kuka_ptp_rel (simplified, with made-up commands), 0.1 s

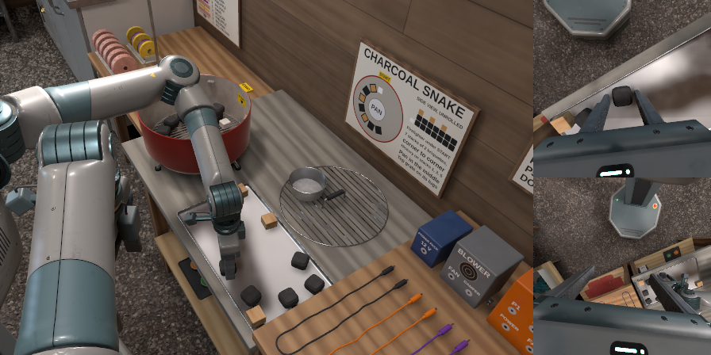R joints 114 25 -77 123 -58 98 -78, 380 -80 442, 0 0 -100, 0 100 0, 128. L joints 82 46 -111 112 74 -68 81, 510 237 29, 0 0 -100, -20 98 0, 57. Torso joints 677. Base. Camera 578 -454 1034, 3 72 -70, 100 -1 3

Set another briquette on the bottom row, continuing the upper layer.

L: PTP_REL {A1 -0.04, A2 -0.06, A3 0.07, A4 -0.35, A5 0.56, A6 0.07, A7 -0.46}
L: GRIP(34.4)
SET_base({forward -0.5, left -0.3, turn_left 0.03})
